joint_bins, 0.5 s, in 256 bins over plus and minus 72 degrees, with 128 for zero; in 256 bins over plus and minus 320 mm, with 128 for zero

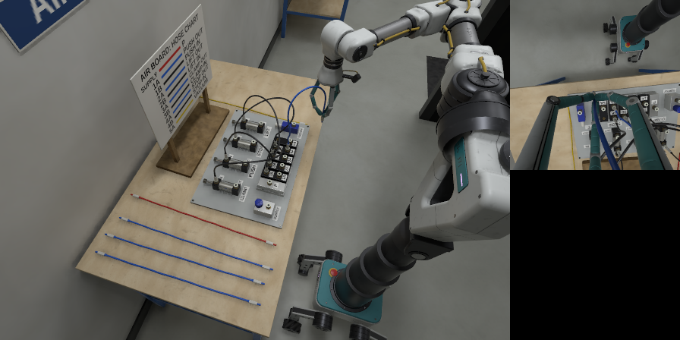R joints 84 94 -89 139 90 -88 -9, 329 -400 1067, -6 4 -100, 58 82 0, 3, tips 0 -8 200, 5 3 199, -8 6 200. Torso joints 497. Base. Camera 330 417 1841, 18 -53 -83, -95 -31 -1

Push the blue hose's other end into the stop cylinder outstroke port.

132 110 139 109 133 118 64 0 128 128 128 128 128 128 128 128 128 128 128 128 128
